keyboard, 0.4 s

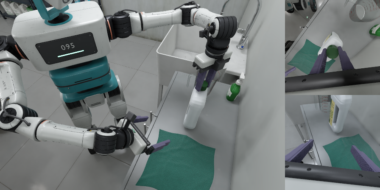R 31 624 316, 61 65 46, 60 0 -80, 128. L 235 520 466, 1 100 0, 90 0 44, 37. Camera 783, -3 78 63, 100 4 0

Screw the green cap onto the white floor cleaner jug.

R> a1 f2 s1 L> x9
